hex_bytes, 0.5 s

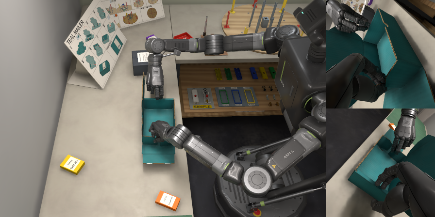R 4 1079 1042, 0 100 0, 6 0 -100, 30, tips 15 24 125, 24 69 126, 6 69 125, -10 40 66, -21 39 60. L -6 1117 809, -45 89 3, 14 10 -99, 0, tips 14 -40 124, 24 -49 125, 5 -54 125, -10 -43 55, -22 -42 51. Base. Camera 1922, 2 75 66, 100 -2 0

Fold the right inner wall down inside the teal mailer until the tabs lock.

80D7F19037F58037FCAEF8008008007FD80F80280280C80A8008008008008008008028047FB800800800FFE8008008007FC8037F3800800800800800800800800800800800800
